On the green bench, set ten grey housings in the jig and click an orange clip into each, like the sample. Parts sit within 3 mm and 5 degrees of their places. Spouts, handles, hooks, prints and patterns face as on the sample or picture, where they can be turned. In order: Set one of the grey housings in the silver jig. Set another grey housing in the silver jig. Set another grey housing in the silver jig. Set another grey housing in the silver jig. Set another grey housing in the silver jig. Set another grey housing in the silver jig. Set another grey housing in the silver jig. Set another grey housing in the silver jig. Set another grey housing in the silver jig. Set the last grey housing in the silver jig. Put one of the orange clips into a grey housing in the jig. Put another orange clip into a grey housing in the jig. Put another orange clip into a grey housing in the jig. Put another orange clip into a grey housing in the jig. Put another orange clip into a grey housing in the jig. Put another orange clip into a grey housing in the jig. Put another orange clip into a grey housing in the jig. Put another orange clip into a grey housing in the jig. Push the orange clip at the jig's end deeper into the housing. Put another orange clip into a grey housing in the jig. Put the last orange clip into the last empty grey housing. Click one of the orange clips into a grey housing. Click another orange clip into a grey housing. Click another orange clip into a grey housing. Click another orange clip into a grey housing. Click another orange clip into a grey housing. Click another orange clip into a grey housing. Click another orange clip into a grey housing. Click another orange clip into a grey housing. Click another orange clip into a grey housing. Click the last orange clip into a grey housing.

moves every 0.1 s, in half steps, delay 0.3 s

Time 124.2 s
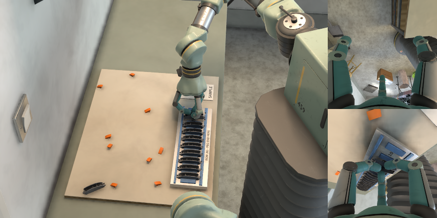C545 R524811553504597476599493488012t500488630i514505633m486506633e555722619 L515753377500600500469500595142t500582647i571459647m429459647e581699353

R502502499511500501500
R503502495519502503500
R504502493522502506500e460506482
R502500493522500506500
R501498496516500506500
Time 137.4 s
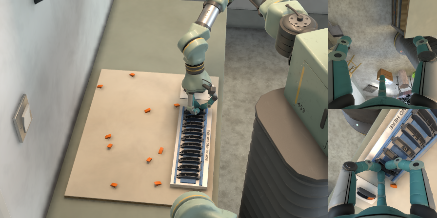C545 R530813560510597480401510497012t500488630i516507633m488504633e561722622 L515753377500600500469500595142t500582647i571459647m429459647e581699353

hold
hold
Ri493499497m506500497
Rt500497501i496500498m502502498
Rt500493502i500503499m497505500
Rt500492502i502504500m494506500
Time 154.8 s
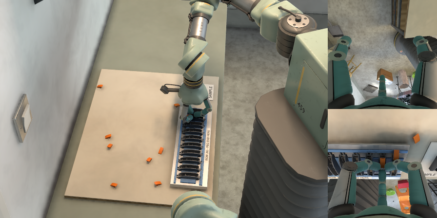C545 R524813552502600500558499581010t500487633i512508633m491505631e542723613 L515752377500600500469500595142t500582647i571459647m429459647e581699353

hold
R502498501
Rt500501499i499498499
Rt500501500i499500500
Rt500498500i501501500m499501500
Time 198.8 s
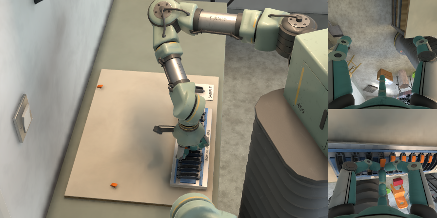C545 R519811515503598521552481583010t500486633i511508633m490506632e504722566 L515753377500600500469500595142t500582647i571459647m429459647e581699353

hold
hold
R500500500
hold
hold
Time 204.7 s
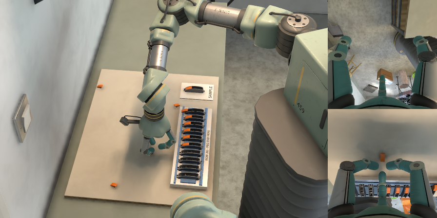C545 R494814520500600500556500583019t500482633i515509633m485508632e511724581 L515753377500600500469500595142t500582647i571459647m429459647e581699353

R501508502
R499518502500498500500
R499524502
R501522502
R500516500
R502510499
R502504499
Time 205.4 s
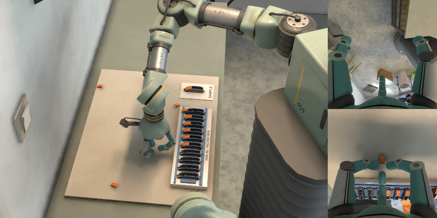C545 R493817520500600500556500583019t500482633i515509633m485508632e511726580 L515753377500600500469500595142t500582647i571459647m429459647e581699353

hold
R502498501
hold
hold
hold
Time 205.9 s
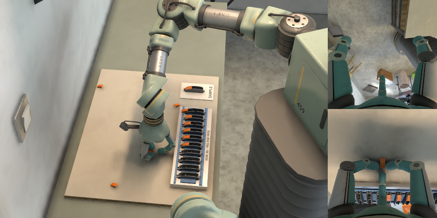C545 R493820520500600500556500583019t500482633i515509633m485508632e511727580 L515753377500600500469500595142t500582647i571459647m429459647e581699353

hold
R502496501
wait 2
R502496501500498500500t500505500i495497500m504498500
hold
Rt500505500m504498500
R502496499t500501499i498499498m501499499
R504482499i498498498m501499499
R510466497
R528446497506500500500i499498499
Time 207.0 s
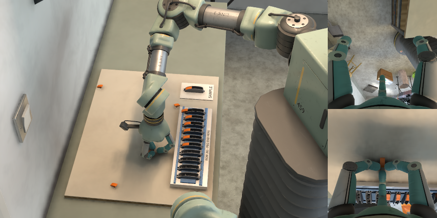C545 R493819520500600500555500584011t500486633i512507634m489507632e511727580 L515753377500600500469500595142t500582647i571459647m429459647e581699353

R556440491512498499500
R591450484522496498500
R614472477526494497500
R615494479528494497500e461496419
R595506483522496496500
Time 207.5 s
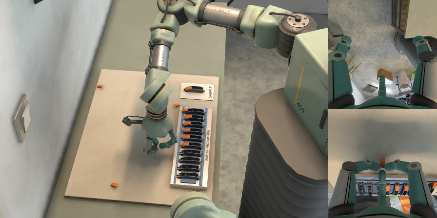C545 R497812519500600503555498584010t500486632i511507633m489506632e511723580 L515753377500600500469500595142t500582647i571459647m429459647e581699353

R561510490515498496500
R534508495
hold
hold
hold
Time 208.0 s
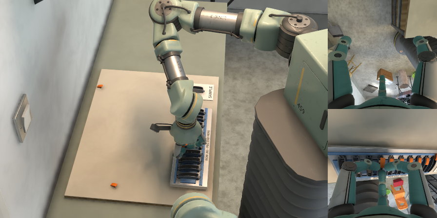C545 R518810515502598520552482584010t500486632i511507633m490506632e504722566 L515753377500600500469500595142t500582647i571459647m429459647e581699353

hold
hold
R502500501496500501500
R503502503492500500500
R503504503
R502504501
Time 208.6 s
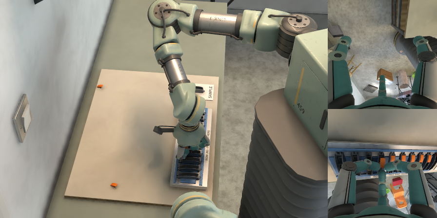C545 R519810515503598521551481584010t500486632i511507633m490506632e504723565 L515753377500600500469500595142t500582647i571459647m429459647e581699353

R502506499496500501500
R501506498492500502500
R501504502482500503500
R502504506473500501500
R503502510469500502500
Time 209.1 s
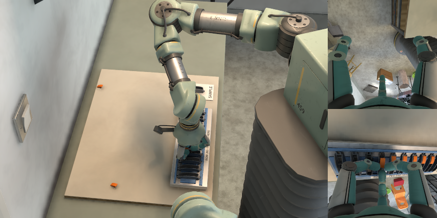C545 R520812515503598517551484584010t500486632i511507633m490506632e505724568 L515753377500600500469500595142t500582647i571459647m429459647e581699353

R502500508474500503500
R504498505482500503500
hold
hold
hold
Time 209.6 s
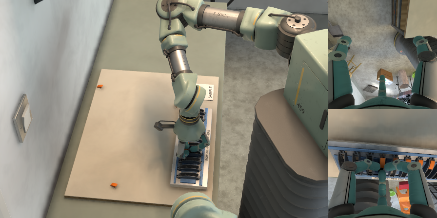C545 R520813516501600500552499586010t500486632i511507633m490506632e511727580 L515753377500600500469500595142t500582647i571459647m429459647e581699353

hold
Ri500498499
Ri500499500
Rt500499500i501500500m499500500
Rt500497500i502501500m498501500
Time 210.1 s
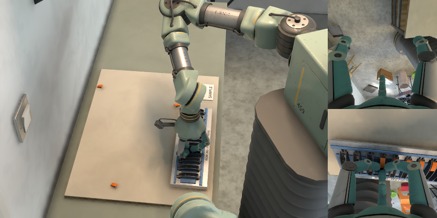C545 R520813516501600497552503586010t500486632i511507633m490506632e512727582 L515753377500600500469500595142t500582647i571459647m429459647e581699353

Rt500496500i503502500m497502500
Rt500497500i503502500m496502500
Rt500499500m497502501
hold
Ri501500500
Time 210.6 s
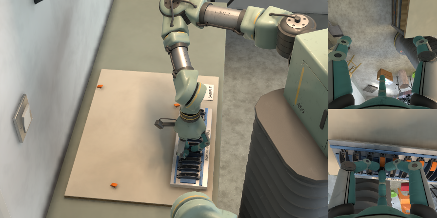C545 R520813516501600497552503586014t500483632i513508633m488507632e512727582 L515753377500600500469500595142t500582647i571459647m429459647e581699353

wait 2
R500492500
R495484495
R473474485500506500500
R447470471500514500500
R410476450502524499500
R381484435502532499500
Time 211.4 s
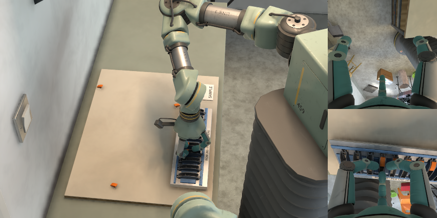C545 R519812516501600497552503586019t500482632i515509633m485508632e512727582 L515753377500600500469500595142t500582647i571459647m429459647e581699353

R361494424504536499500e458498406
R354496421502538501500e460502399
R354498420502538501500e464506390
R359502424503538503500e469512384
R378512434502532501500
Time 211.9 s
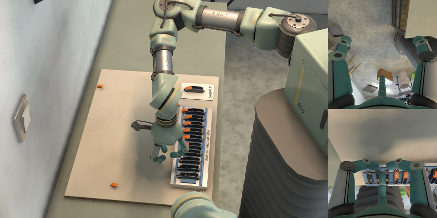C545 R496808503501600498568500573019t500482632i515509633m485508632e505724567 L515753377500600500469500595142t500582647i571459647m429459647e581699353

R403524448501526504500
R439528467501516502500
R467524486
hold
R499504502
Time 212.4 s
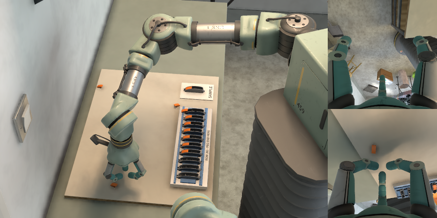C545 R470810489501600500583499556019t500482632i515509633m485508632e500727549 L515753377500600500469500595142t500582647i571459647m429459647e581699353

hold
hold
hold
R502510501500502500500
R502520501
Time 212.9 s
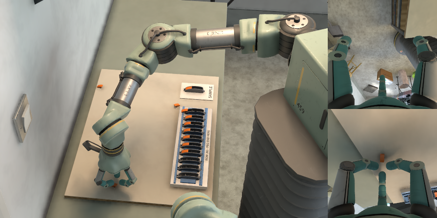C545 R466814487500600500585500553019t500482632i515509633m485508632e500729544 L515753377500600500469500595142t500582647i571459647m429459647e581699353

R502526501
R502522501
R502514501
R502510501
hold
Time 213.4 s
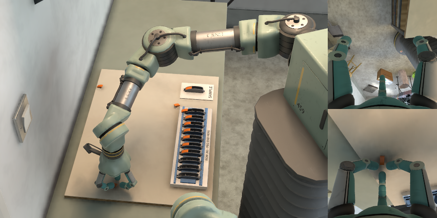C545 R466817487500600500585500552019t500482632i515509633m485508632e500732543 L515753377500600500469500595142t500582647i571459647m429459647e581699353

hold
hold
Rt500504500i496498500m504498500
Rt500505500i495497500
Rt500505500m504498500
R502494501t500502500i498499499m501499500
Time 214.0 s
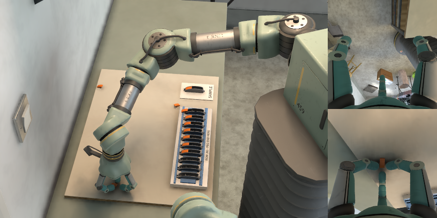C545 R466819487500600500585500552019t500482632i515509633m485508632e500733543 L515753377500600500469500595142t500582647i571459647m429459647e581699353

R504482501t500500499i498498498m501499499
R509466504
R530446512502494501500t500502499m502499499
R556438524506486500500
R592448539510476499500
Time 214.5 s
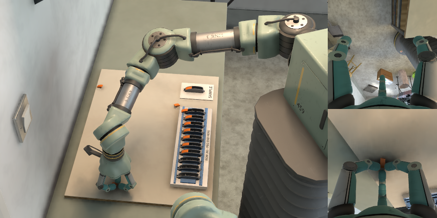C545 R466818487500600500585500552011t500486633i512507633m489506632e500733543 L515753377500600500469500595142t500582647i571459647m429459647e581699353

R619470550514468496500
R640488557515464496500
R646496558517462493500
R649498559517462493500
R644500558516464491500
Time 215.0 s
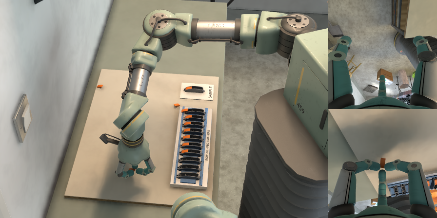C545 R482809494500600506577496564009t500486633i511508633m491505631e501724552 L515753377500600500469500595142t500582647i571459647m429459647e581699353

R626504551514468492500
R600508541512476492500
R563510526509484494500
R535508513
hold
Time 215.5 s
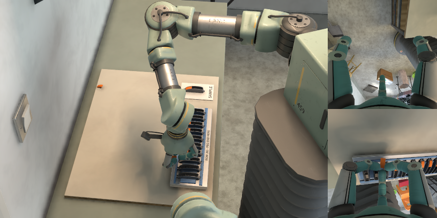C545 R512809506501598518556485581009t500486633i511508633m491505631e502721558 L515753377500600500469500595142t500582647i571459647m429459647e581699353

hold
hold
R502500501492498502500
R502502501488496501500
R504504501488496501500
R502504501
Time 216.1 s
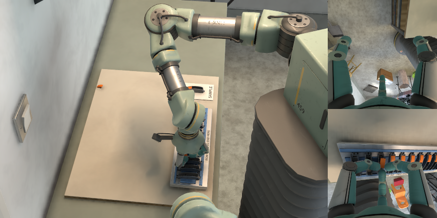C545 R518811508502598521552481583009t500486633i511508633m491505631e502723557 L515753377500600500469500595142t500582647i571459647m429459647e581699353

R502504499494498500500
R502504499494500500500
R501506502484500502500
R502504506474500503500
R502502508468500505500
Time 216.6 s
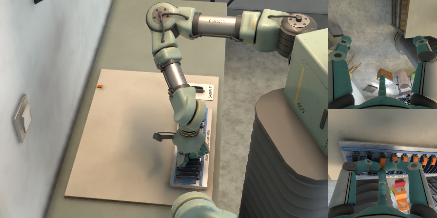C545 R519812508501599514550487586009t500486633i511508633m491505631e503724562 L515753377500600500469500595142t500582647i571459647m429459647e581699353

R505500509472500503500
R504500505482500503500
hold
hold
hold
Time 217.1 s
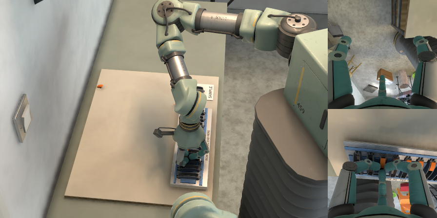C545 R519813508499600498550502586009t500486633i511508633m491505631e508727573 L515753377500600500469500595142t500582647i571459647m429459647e581699353

hold
hold
Ri499498500
Rt500501500i500499500
Rt500499500i501500500m499500500
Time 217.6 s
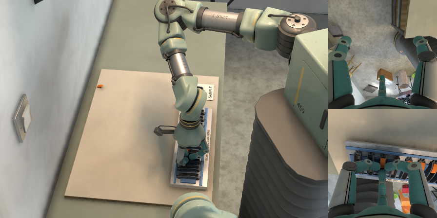C545 R519813508499600494550506586009t500486633i511508633m491505631e509727576 L515753377500600500469500595142t500582647i571459647m429459647e581699353

R502496501t500497500i502501499m498501500
R502490501t500496500i503502499m496502500
R502484508499500498500m495503501
R502476529499500496500i502501500
R503472555500502492500
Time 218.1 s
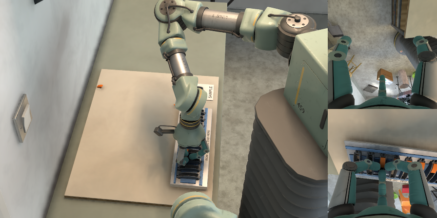C545 R519813508499600494550506586011t500486633i512508633m490505631e509727576 L515753377500600500469500595142t500582647i571459647m429459647e581699353

R502476593500504485500e552466592
R504484621501504481500
R505494640500506477500m499501500
R506496645500506477500
R504498646500506477500
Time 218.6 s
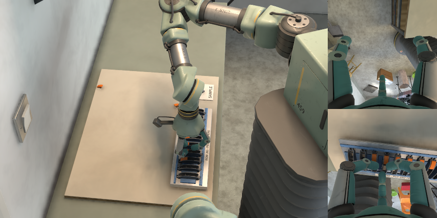C545 R519809516503600494551504586018t500483633i515509632m485508632e514723585 L515753377500600500469500595142t500582647i571459647m429459647e581699353

R505498642502504477500
R504498623501502481500
R506500598502502485500e554496537
R504500561502502491500
R502498531
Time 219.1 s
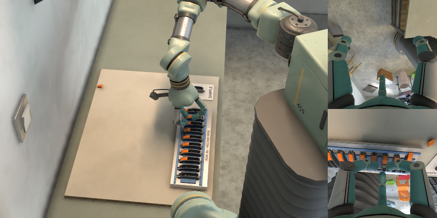C545 R520808547520598493555495584019t500482633i515509632m485509632e536720609 L515752377500600500469500595142t500582647i571459647m429459647e581700353

R503498510501500498500
R502498501
hold
hold
hold
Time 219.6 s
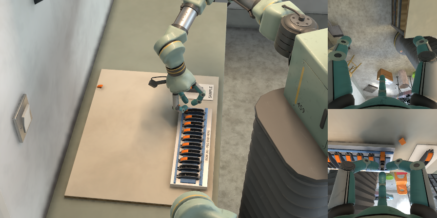C545 R521808561527596493555490583019t500482633i515509632m485509632e544720614 L515753377500600500469500595142t500582647i571459647m429459647e581699353

R502508499
R502518499500498500500
R502524499
R502522499
R501514498
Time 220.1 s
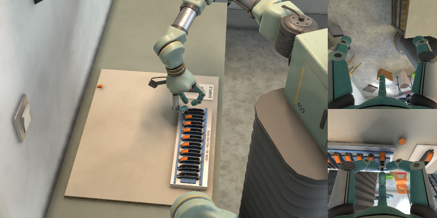C545 R521809561527596493555490583019t500482633i515509632m485509632e544720614 L515753377500600500469500595142t500582647i571459647m429459647e581699353

R502508499
R502502499
hold
hold
hold
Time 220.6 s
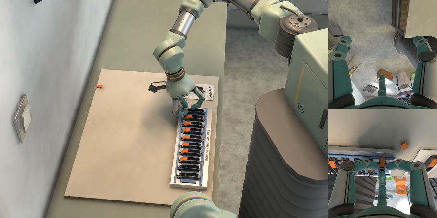C545 R521813560528596494554490583019t500482633i515509632m485509632e542721613 L515753377500600500469500595142t500582647i571459647m429459647e581699353

Rt500506499i496497500m504498500
hold
Rm504498500
R502496499501500502500t500501500i499499500m504498500
R502492499t500500499i498498498m501499499
R502486499m500500499
R504482499502500499500t500502499i497498498m500500499
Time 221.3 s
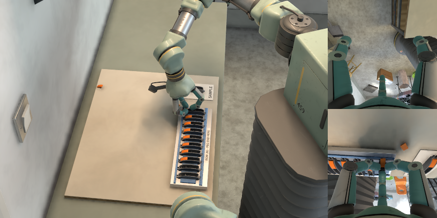C545 R521814560528596494555490583012t500487633i512508633m488507632e542721613 L515753377500600500469500595142t500582647i571459647m429459647e581699353

R506480498508498500500i498498499
R512482497516496498500
R515486494522494498500
R517492495524494498500e461502471
R517496493522494498500e461504471
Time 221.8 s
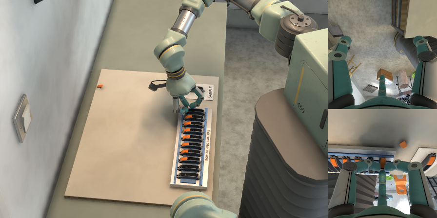C545 R521811561527596496554488583011t500487633i512508633m489506631e542720612 L515753377500600500469500595142t500582647i571459647m429459647e581699353

R514498496516496498500e468504475
R510498497510496499500e479504483
Re487502489
R504498501502500499500
hold
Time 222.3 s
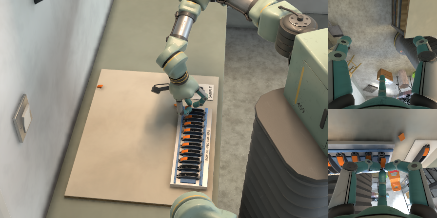C545 R524810560529595511551475582011t500487633i512508633m489506631e536721608 L515753377500600500469500595142t500582647i571459647m429459647e581699353

hold
hold
R502498499500496500500
R504500499502494499500
R503502497502494499500
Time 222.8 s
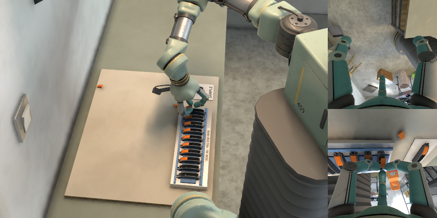C545 R524810560529595514550473582011t500487633i512508633m489506631e535721608 L515753377500600500469500595142t500582647i571459647m429459647e581699353

R503504497
R501504498498498501500
R502504499494500502500
R502504501482500503500
R504504505474500503500
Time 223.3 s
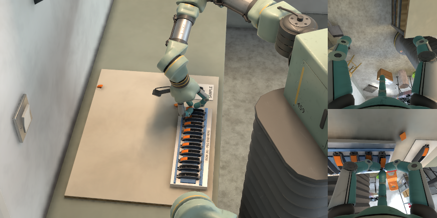C545 R525811560529594515548472583011t500487633i512508633m489506631e534721607 L515753377500600500469500595142t500582647i571459647m429459647e581699353

R504502507470500504500
R504500507472500503500
R503498503482500503500
hold
hold
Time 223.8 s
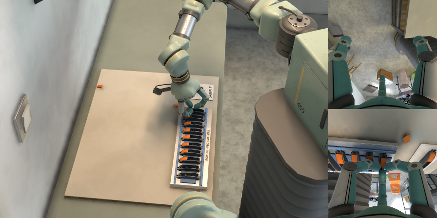C545 R525812560527596501548485587011t500487633i512508633m489506631e540722611 L515753377500600500469500595142t500582647i571459647m429459647e581699353

hold
R502498499
hold
Ri499497499
Rt500501500i500499500
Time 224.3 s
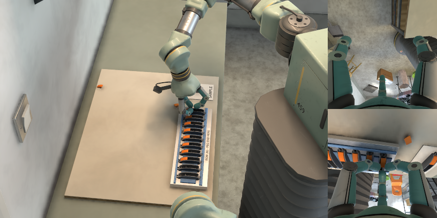C545 R525812560526596496548491587011t500487633i512508633m489506631e544722614 L514753377500600500469500595142t500582647i571459647m429459647e581699353

Rt500499500i501500500m499500500
Rt500497500i502501500m498501500
Rt500496500i503502500m496502500
Rt500496500
Ri502501500m498502501
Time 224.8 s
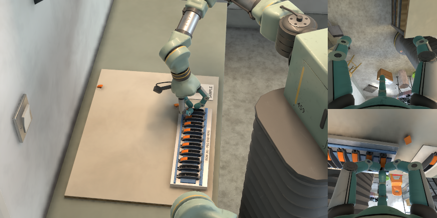C545 R525812560526596496548491587011t500487633i512508633m489506631e544722614 L515753377500600500469500595142t500582647i571459647m429459647e581699353

Rm499501501
hold
Ri500499500m499500501
hold
R502492499500502500500
R500484500502506499500
R497476503506520500500
R491474506514540498500
R487480512524568498500
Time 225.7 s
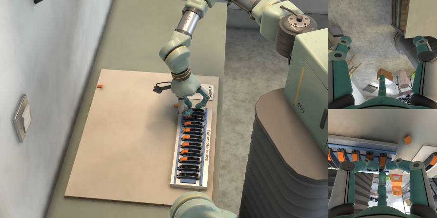C545 R525812560526596496548491587019t500482633i515509633m485509633e544722614 L515753377500600500469500595142t500582647i571459647m429459647e581699353

R479486516532590497500
R476494517539604500500
R474496518540608502500
R474498518540610504500
R474496519540610504500e478496487
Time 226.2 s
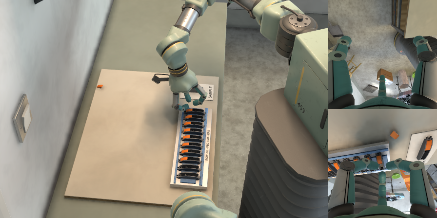C545 R522808562527596498575481563019t500482633i515509633m485509633e545721614 L515753377500600500469500595142t500582647i571459647m429459647e581699353

R474498519541610505500
R474500519539608508500
R477512515536594509500
R482522511529576507500
R491526506518548505500
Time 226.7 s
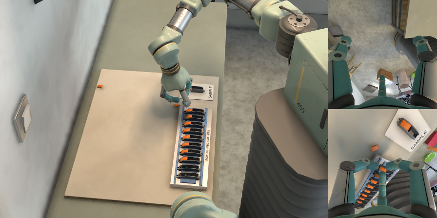C545 R516808567527596506595475482019t500482633i515509633m485509633e541721612 L515752377500600500469500595142t500582647i571459647m429459647e581699353

R497522505509526504500
hold
R502504499
hold
hold
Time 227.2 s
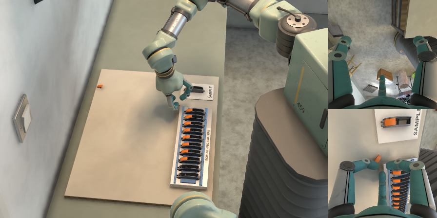C545 R512813569526596510573487433019t500482633i515509633m485509633e538723610 L514753377500600500469500595142t500582647i571459647m429459647e581699353

hold
R504498505
R505498511
R504502515
R504506515
R505514511
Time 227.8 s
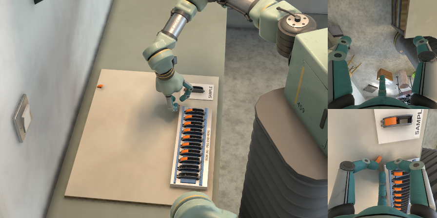C545 R512813570526596510572488432019t500482633i515509633m485509633e538723610 L515753377500600500469500595142t500582647i571459647m429459647e581699353

R504518507
R502520501
R502516499
R502510499
R502504499
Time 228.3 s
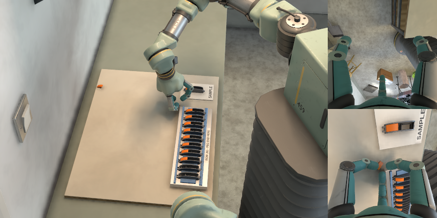C545 R513816572526596510572488432019t500482633i515509633m485509633e539724611 L515753377500600500469500595142t500582647i571459647m429459647e581699353

R502502499500500500500
hold
hold
hold
Rt500505500i496498500m504498500
